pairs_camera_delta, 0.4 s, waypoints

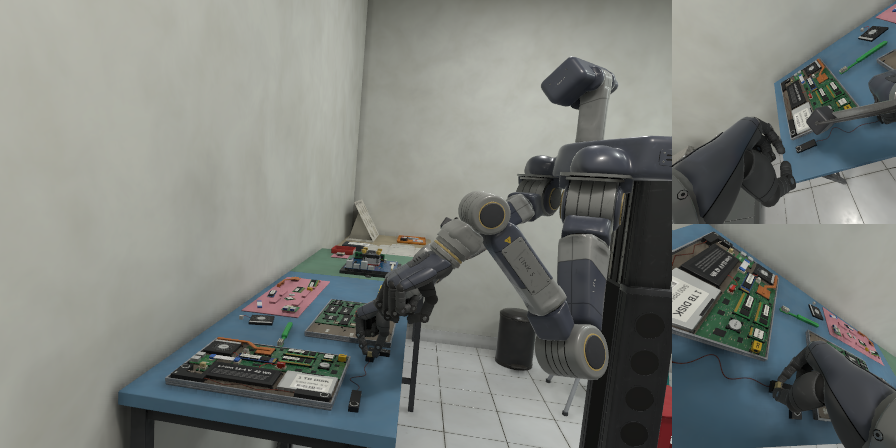R 75 276 999, -7 99 11, -88 -12 47, 1, tips 15 35 125, 16 57 126, 7 44 66, -10 41 59, -22 41 54. L 117 176 789, -7 99 12, 100 6 3, 4, tips 18 -34 107, 18 -61 108, 7 -44 74, -10 -40 66, -21 -39 59. Base. Camera 404, 7 -99 -11

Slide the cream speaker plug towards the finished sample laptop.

R: position x=+0 y=+1 z=+0 grip=+7 thumb thumb_x=+0 thumb_y=-5 thumb_z=+0 index index_x=-1 index_y=+5 index_z=+0 middle middle_x=+0 middle_y=+0 middle_z=+0 ring ring_x=+0 ring_y=+0 ring_z=+0 little little_x=+1 little_y=+0 little_z=+0 | L: position x=+0 y=+0 z=+0 grip=-1 thumb thumb_x=-1 thumb_y=+0 thumb_z=+0 index index_x=+0 index_y=-1 index_z=+0 middle middle_x=+0 middle_y=+0 middle_z=+0 ring ring_x=+0 ring_y=+0 ring_z=+0 little little_x=+0 little_y=+0 little_z=+0
